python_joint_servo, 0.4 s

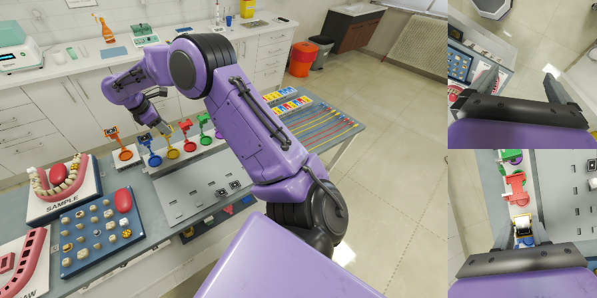R joints 129 9 8 70 -12 -85 -28, 589 -348 178, -13 -39 -91, -92 38 -3, 37. L joints 161 -17 -50 107 52 -89 -29, 380 447 343, 0 0 -100, 0 100 0, 94. Torso joints 826. Base. Head -53 48. Camera 98 -63 650, 40 -53 -75, -80 -61 0
right.servo_j([2.250, 0.151, 0.137, 1.217, -0.209, -1.488, -0.490])
right.gripper.move(0.037)
left.servo_j([2.814, -0.289, -0.877, 1.870, 0.906, -1.550, -0.502])
left.gripper.move(0.094)
torso.move(0.826)
base.move(0.000, 0.000, 0.000)
head.move(-0.920, 0.845)

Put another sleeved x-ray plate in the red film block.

right.servo_j([2.281, 0.152, 0.138, 1.227, -0.196, -1.513, -0.488])
right.gripper.move(0.045)
left.servo_j([2.815, -0.289, -0.878, 1.870, 0.905, -1.550, -0.503])
